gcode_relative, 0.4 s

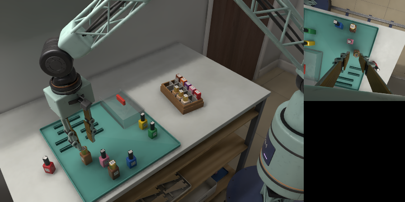R 861 235 123, -2 -2 -100, 63 78 -3, 42. Base. Camera 528 831 827, 11 -76 -64, -99 -13 -2

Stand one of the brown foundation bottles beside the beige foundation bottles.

G91 G1 X3.8 Y5.2 Z-3.8 A0.1 B-0.2 C0.4 S41.9
